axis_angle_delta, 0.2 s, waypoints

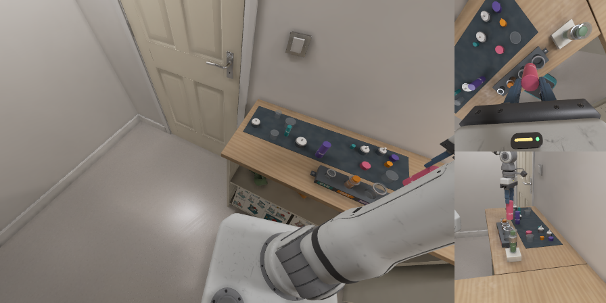R 374 -375 1103, 0 0 -100, -78 -62 -1, 38. Base. Camera -7 166 1569, 55 12 -83, 22 -98 0

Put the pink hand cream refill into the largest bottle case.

position: -1.8 -2.0 -0.3; rotation: 0.00 0.00 -1.00 2.0; gripper: 3.1
base: 0.0 0.0 0.0
